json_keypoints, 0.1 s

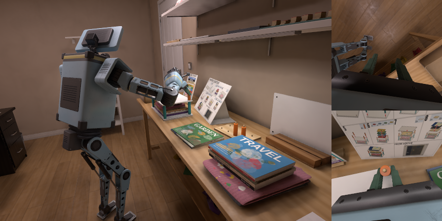R 568 -426 187, 47 -31 -82, -56 -83 -1, 23. L 361 299 292, 0 -2 -100, 100 -2 0, 50. Base. Camera -669 -1200 535, 73 61 -31, 62 -78 -7
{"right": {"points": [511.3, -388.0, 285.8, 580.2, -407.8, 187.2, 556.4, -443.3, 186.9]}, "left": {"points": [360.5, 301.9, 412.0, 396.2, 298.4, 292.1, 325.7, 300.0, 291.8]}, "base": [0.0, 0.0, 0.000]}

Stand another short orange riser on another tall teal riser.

{"right": {"points": [511.3, -388.1, 281.0, 573.9, -417.2, 182.3, 562.7, -433.8, 182.2]}, "left": {"points": [360.5, 301.9, 411.9, 396.2, 298.4, 292.1, 325.8, 300.0, 291.8]}, "base": [0.0, -0.2, 0.000]}
